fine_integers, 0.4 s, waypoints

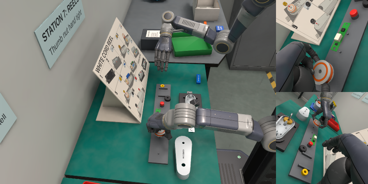R 453 -213 118, 3 34 -94, 10 93 34, 96, tips 15 -12 123, 21 106 124, 4 106 125, -13 107 122, -28 104 102. L 470 141 44, 1 0 -100, -76 64 0, 30, tips 15 -16 109, 15 -77 111, 6 -44 66, -10 -41 59, -21 -40 54. Base. Camera 459 691 794, 12 -72 -69, -99 -11 -6
45323,-21327,11798,1692,30763,5380,9600,1495,-1203,12306,2112,10564,12424,395,10632,12533,-1255,10667,12163,-2815,10436,10223,46952,14140,4376,-13224,28421,19,2983,1495,-1599,10950,1541,-7745,11133,627,-4418,6600,-955,-4115,5946,-2124,-4027,5365,0,0,0

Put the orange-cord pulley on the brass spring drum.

45299,-21318,11804,1779,30839,5445,9600,1492,-1200,12307,2112,10562,12425,393,10631,12533,-1256,10666,12163,-2816,10434,10224,42795,10664,8237,-13312,28416,107,2938,1507,-1669,10927,1540,-7664,11123,627,-4420,6679,-961,-4128,5934,-2098,-4029,5353,-43,14,0
